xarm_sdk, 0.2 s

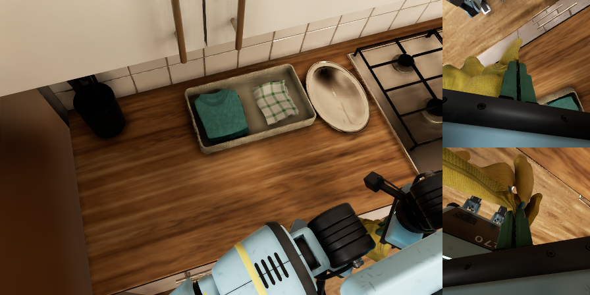R 304 -41 1249, -1 0 -100, 70 -71 0, 3. L 302 129 1249, -1 1 -100, 71 70 0, 2. Base. Camera 265 317 1944, 40 -13 -91, -29 -96 1
right.set_servo_cartesian([304.3, -41.0, 1249.0, -179.9, 0.4, 44.4])
right.set_gripper_position(20)
left.set_servo_cartesian([301.9, 129.2, 1248.8, 180.0, -0.5, 134.8])
left.set_gripper_position(18)
base.move(0.0, 0.0, 0.0)

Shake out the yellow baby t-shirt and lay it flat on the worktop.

right.set_servo_cartesian([305.2, -41.3, 1245.8, -179.9, 0.5, 44.3])
right.set_gripper_position(1)
left.set_servo_cartesian([302.1, 129.6, 1245.5, 180.0, -0.6, 134.9])
left.set_gripper_position(0)
base.move(-0.1, 0.1, 0.0)
